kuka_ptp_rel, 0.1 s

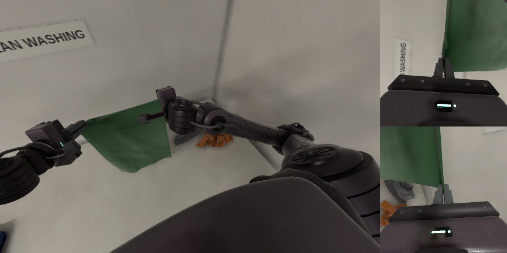R joints 27 47 -40 137 -14 -79 -18, 526 -132 1285, 91 -1 -42, 42 0 91, 3. L joints 56 77 -64 135 -20 -31 12, 528 134 1286, 82 -43 -38, -42 0 -91, 4. Torso joints 937. Base. Head -28 52. Camera 122 -35 1640, 54 -29 -79, -47 -88 0

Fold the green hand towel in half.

R: GRIP(6.1)
L: GRIP(0.0)
